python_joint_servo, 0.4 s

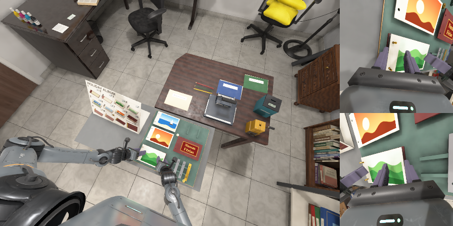R joints -26 0 -41 84 11 -31 -149, 210 80 41, 37 40 -84, -1 -90 -43, 44. L joints 5 58 -84 96 12 -12 -92, 212 233 41, 36 -42 -83, -2 -90 44, 44. Torso joints 632. Base. Camera 212 20 979, 34 13 -93, 35 -94 0
right.servo_j([-0.448, -0.001, -0.720, 1.461, 0.187, -0.533, -2.600])
right.gripper.move(0.044)
left.servo_j([0.084, 1.010, -1.472, 1.680, 0.204, -0.213, -1.603])
left.gripper.move(0.044)
torso.move(0.632)
base.move(0.000, 0.000, 0.000)

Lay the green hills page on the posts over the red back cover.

right.servo_j([-0.450, 0.010, -0.712, 1.468, 0.175, -0.531, -2.592])
left.servo_j([0.083, 1.019, -1.471, 1.675, 0.202, -0.200, -1.600])
